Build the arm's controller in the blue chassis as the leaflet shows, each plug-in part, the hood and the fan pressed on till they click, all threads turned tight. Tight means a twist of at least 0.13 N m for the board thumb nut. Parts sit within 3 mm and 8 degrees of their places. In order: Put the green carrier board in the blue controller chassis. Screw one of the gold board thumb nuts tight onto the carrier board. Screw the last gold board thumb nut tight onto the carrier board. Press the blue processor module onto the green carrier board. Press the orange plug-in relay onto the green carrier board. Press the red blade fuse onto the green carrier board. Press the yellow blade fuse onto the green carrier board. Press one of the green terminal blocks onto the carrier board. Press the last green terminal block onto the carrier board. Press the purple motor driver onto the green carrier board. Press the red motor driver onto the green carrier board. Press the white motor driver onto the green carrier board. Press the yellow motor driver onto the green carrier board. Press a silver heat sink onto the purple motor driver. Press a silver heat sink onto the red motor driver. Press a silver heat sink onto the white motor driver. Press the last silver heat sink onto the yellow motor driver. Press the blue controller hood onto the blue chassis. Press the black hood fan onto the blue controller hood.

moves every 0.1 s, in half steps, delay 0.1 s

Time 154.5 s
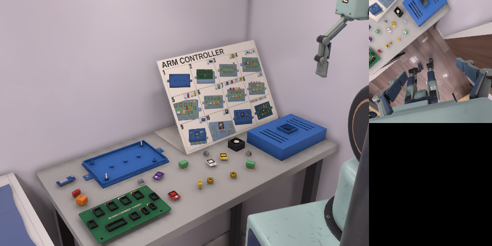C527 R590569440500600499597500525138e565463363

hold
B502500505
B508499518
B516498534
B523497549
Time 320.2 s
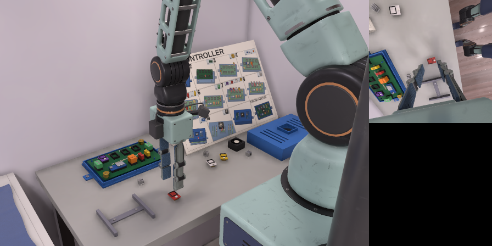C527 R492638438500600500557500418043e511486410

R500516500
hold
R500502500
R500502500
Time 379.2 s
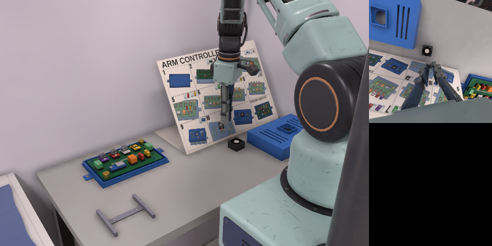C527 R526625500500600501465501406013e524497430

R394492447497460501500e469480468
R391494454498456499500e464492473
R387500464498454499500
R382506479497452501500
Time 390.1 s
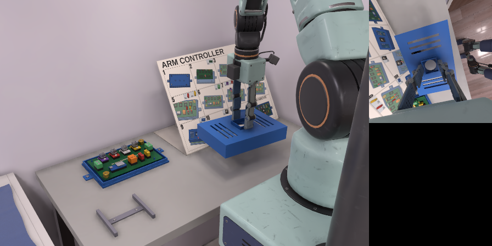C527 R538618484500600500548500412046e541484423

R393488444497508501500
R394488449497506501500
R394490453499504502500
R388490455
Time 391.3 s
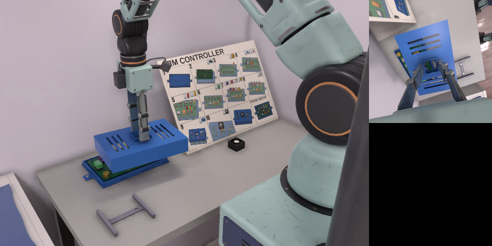C527 R464618470502600498551497414046e504497416

R451538554501486503500
R472542531
R492540514503496503500
R500526504
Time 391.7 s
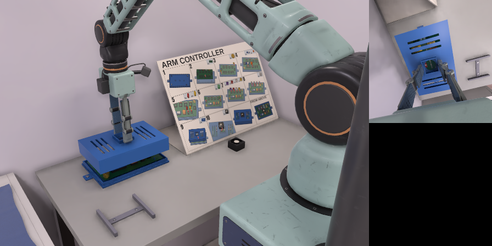C527 R455627479501600498558498419046e500509423

R502512501
R502504501
hold
R502500501
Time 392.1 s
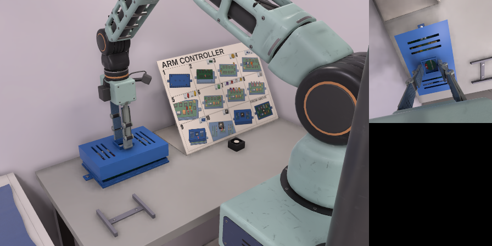C527 R455630480500600499558499419046e500510423

hold
R500500500
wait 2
R501504503498500499500
R502508505496500498500
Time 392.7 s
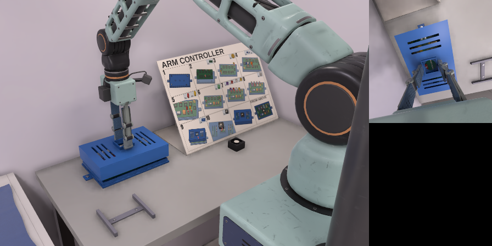C527 R455630480500600498558498419046e500510423

R499510506496500498500
R499508502
R498504499499500502500
R500504496
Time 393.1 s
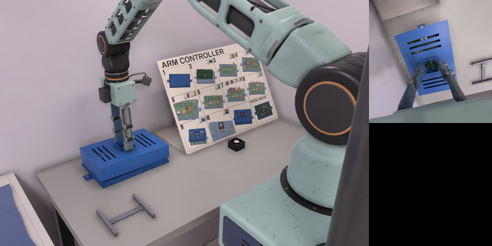C527 R455632480501600496558497419046e499513425

R499502493500500500500
R500502491
R499504493503500499500
R498506495503500499500
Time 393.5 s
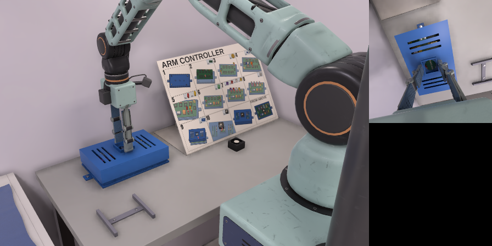C527 R455633480501600498559498419046e499512424

R499506497502500501500
R500508500502500501500
R500512500
R500518500
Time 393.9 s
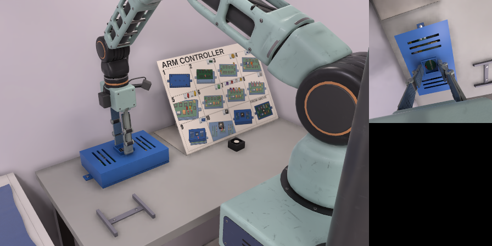C527 R455634479501600500559500419046e498512423

R500526500
R500534500
R500536500
hold
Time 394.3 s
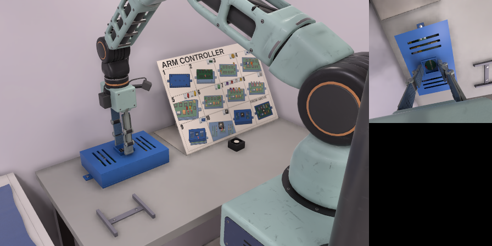C527 R455634479501600500559500419046e498513423

hold
R500520500
R500506500
R500498500
R500496500
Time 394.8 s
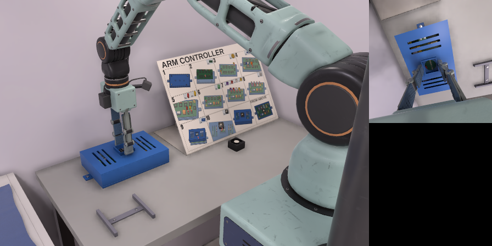C527 R455634479501600500559500419046e498512423

R500494500
hold
hold
R500496500500500500510
hold
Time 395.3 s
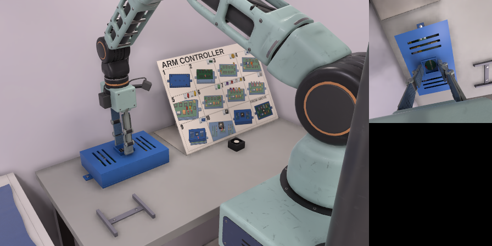C527 R455634479501600500559500419047e498512423

hold
hold
hold
hold
R507480499
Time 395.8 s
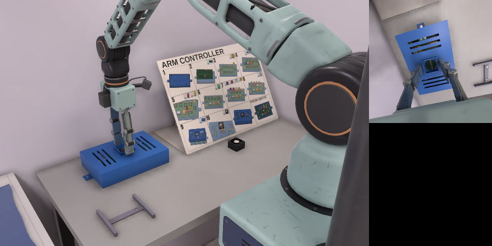C527 R455634479501600500559500419056e498512423

R521462498500500500497
R555464499500498500500
R591480498
R612488501500496500500
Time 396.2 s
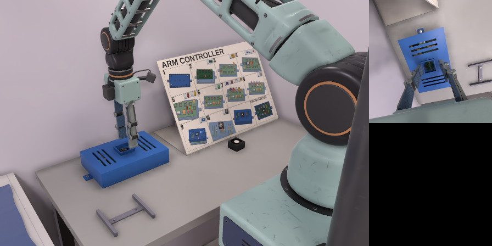C527 R461628479501600501559500419053e502505422

R614492502
R617496505498496499500
R618498510498496499500
R615500518498496499500
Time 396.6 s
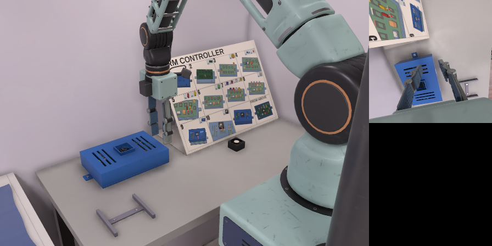C527 R489626480500600501562500421053e518493423

R614506524
R612512534500498500500e561502530
R609516541e562510533
R606518547499498497500e558520536
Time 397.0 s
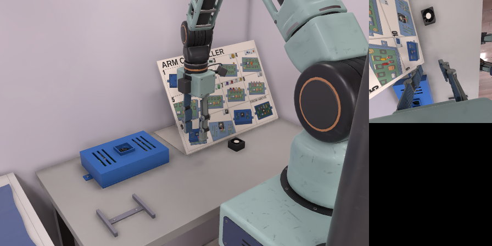C527 R514627486499600500563500423053e532493430

R600520550499498497500e552526535
R590522548500498500500
R577520544
R554524531
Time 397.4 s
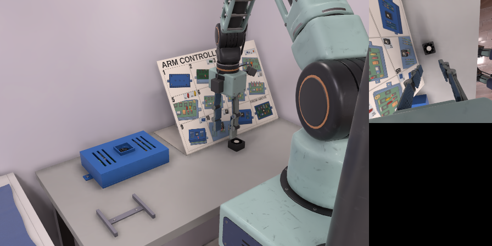C527 R534632497500600499565500424053e543499437

R531526519
R512520508
R504512502
hold
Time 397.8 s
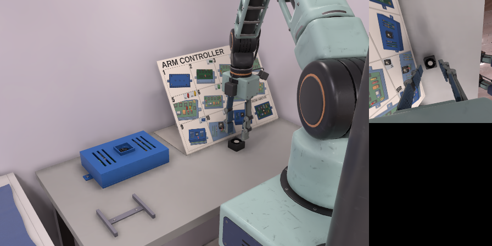C527 R540637501500600500565500424053e545503440

R500502500
R500502500
hold
hold
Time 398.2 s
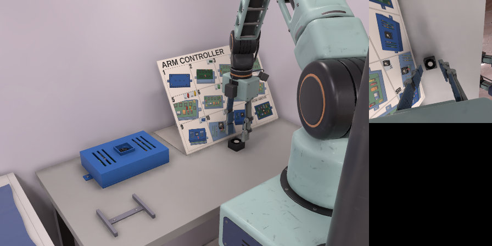C527 R540637501500600500565500424053e545503440

hold
R498514499
R497528501
R497530501500502500500
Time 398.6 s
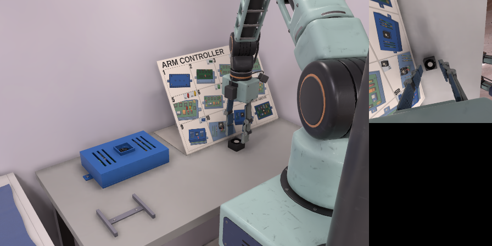C527 R540640501500600500565500424053e544505441

R500522500
R501512498
hold
hold
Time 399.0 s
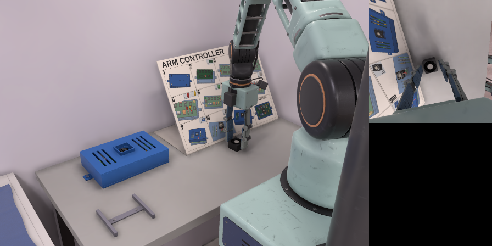C527 R540643501500600500564500423053e544507442

R500500500500500500460
R500500500500500500460
R500500500500500500460
R500500500500500500460
R500500500500500500490
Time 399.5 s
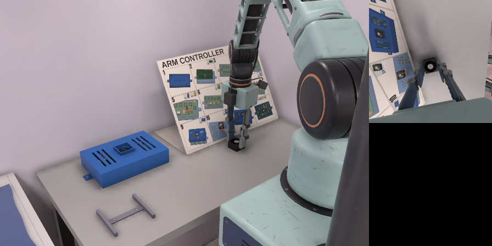C527 R540643501500600500564500423039e544507442

R500500500500500500490
R500500500500500500490
hold
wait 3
R500476500
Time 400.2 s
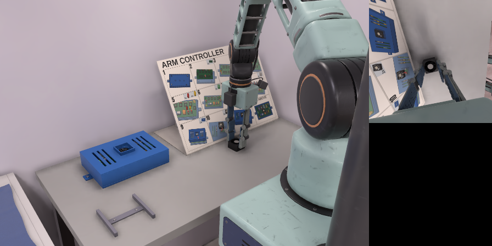C527 R540643501500600500564500423038e544507442

R495452497
R469438486
R440440472500502500500
R413454460
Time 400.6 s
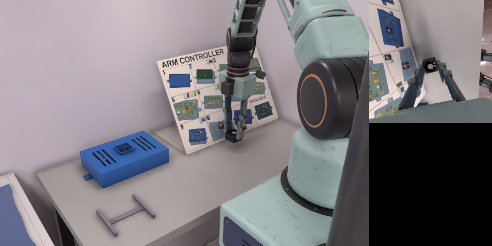C527 R534632498499600501563501423038e541498436

R397468455498504499500
R389476454498504499500
R388480457498504499500
R384484460
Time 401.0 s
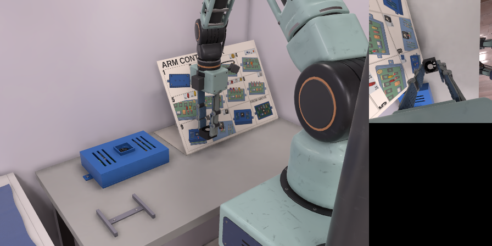C527 R510626487501600500561500421038e527493428

R383486468499502502500
R382488474499502502500e450510484
R379492480499504502500
R379496486
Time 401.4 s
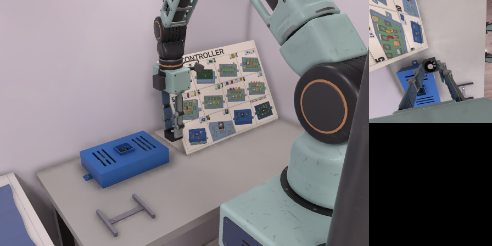C527 R485623481501600499559499420038e515495423

R377498490500502500500
R388500495
R402504497
R433514498
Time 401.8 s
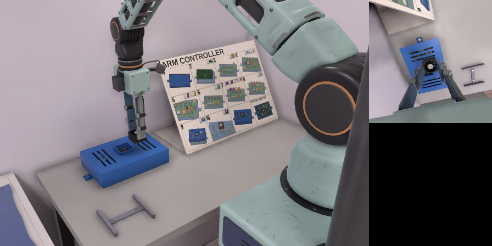C527 R460623480502600499559498419038e503504421

R462524500
R484520501
R496510500
R500504500
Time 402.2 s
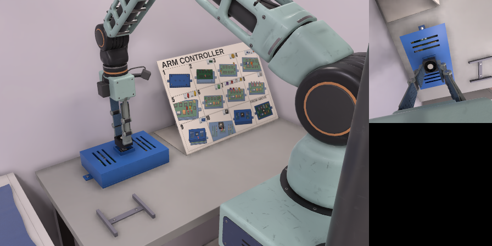C527 R455627479501600499559499419038e500508422

R502504501
hold
hold
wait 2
R500500500
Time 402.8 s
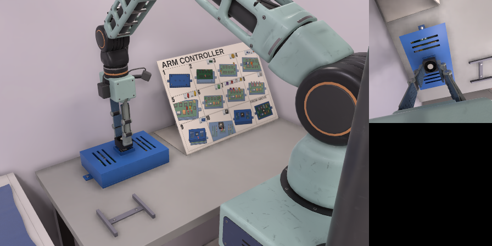C527 R455627479501600499559499419038e500508422

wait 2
R500504500
R501508498
R501508498
R498508499
R498510499
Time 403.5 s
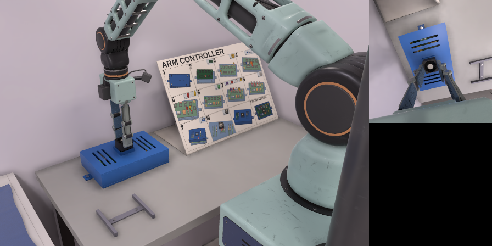C527 R455629479501600499559499419038e499509422

R500512500
hold
hold
R500500500
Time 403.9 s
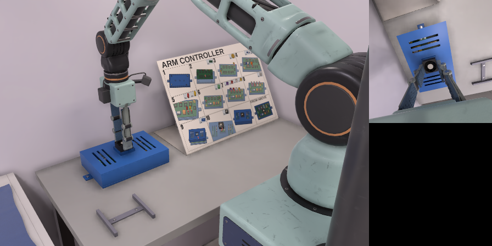C527 R455631479501600499559499419038e499510423

hold
R500502500
R500510500
R500518500
R500524500
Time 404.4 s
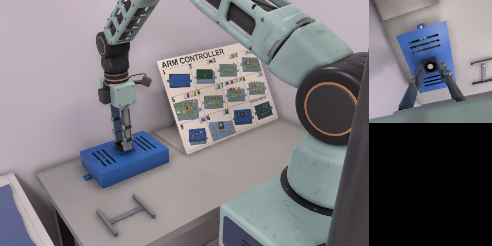C527 R455631479500600500559499419038e499511423

R500530500
R500530500
hold
hold
R500518500
